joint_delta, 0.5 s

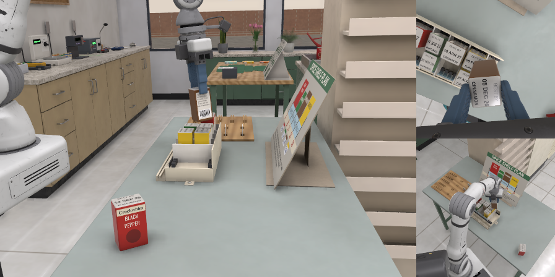R joints 67 17 110 -2 49 -17, 243 -455 243, 1 -9 -100, -76 -65 5, 39. Torso joints 551. Base. Camera -710 -741 418, 92 26 -30, 26 -97 -2

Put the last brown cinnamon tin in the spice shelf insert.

R456465533492494335490 B500500500
